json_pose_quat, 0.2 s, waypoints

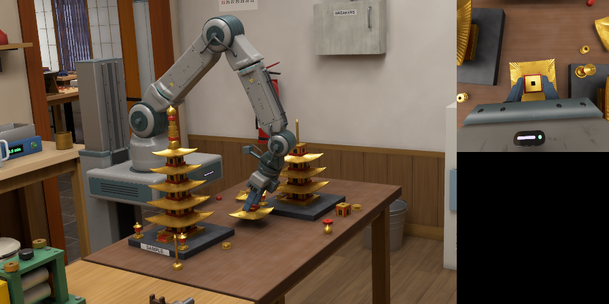R 391 41 61, -49 -5 -87, -9 100 0, 38. Base. Camera 1373 -1442 631, -56 80 -22, 82 57 -6
{"arm": {"position": [0.391, 0.041, 0.061], "rotation": [0.255, 0.045, -0.966, 0.012], "gripper": 0.038}, "base": [0.000, 0.000, 0.000]}

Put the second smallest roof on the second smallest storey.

{"arm": {"position": [0.400, 0.062, 0.112], "rotation": [0.255, 0.036, -0.966, 0.010], "gripper": 0.028}}
